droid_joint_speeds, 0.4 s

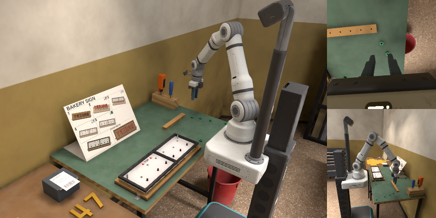R joints 29 25 116 0 40 -30, 469 -226 975, 0 0 -100, 2 -100 0, 30. Torso joints 541. Base. Camera -340 1349 1762, 49 -74 -45, -82 -58 6

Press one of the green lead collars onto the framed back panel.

[0.00, 0.00, 0.00, 0.00, 0.00, 0.00, 0.73, -0.089, 0.000, 0.000, 0.000]
